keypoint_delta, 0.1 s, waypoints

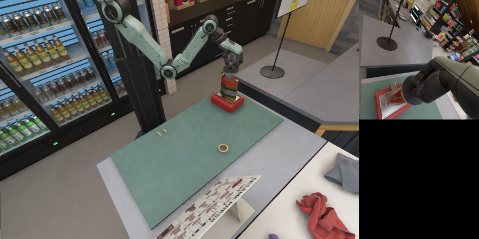R 243 548 922, 0 100 -1, 98 0 -18, 7, tips 20 40 148, 31 66 149, 8 67 149, -14 52 68. Base. Camera 1685, -7 72 69, 100 10 0

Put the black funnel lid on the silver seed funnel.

R500500499507499501493500503t500501500i500499500m500499500r500499500 B500500500
